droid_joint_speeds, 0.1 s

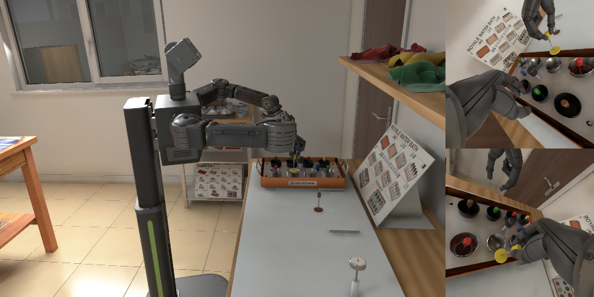R joints 91 31 -98 107 61 -57 53, 523 -6 159, -1 0 -100, 83 55 -1, 7, tips 13 30 105, 20 48 106, 5 50 106, -8 35 48, -19 35 44. L joints 99 55 -107 102 94 -42 -1, 550 181 162, 0 0 -100, -69 73 0, 28, tips 13 -19 105, 20 -60 106, 6 -60 106, -8 -34 55, -18 -32 49. Torso joints 752. Base. Camera 61 -1298 709, 11 93 -35, 99 -14 -6

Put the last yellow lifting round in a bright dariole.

[-0.07, -0.18, 0.02, -0.17, -0.05, 0.00, 0.01, 1.00, 0.000, 0.000, 0.000, 0.000, 0.000, 0.000, 0.000, 0.000, 0.000, 0.000, 0.000, 0.000, 0.000, 0.000, 0.000, 0.00, 0.00, 0.00, 0.00, -0.01, 0.00, 0.01, 0.65, 0.000, 0.000, 0.000, 0.000, 0.000, 0.000, 0.000, 0.000, 0.000, 0.000, 0.000, 0.000, 0.000, 0.000, 0.000, 0.000, 0.000, 0.000, 0.00]
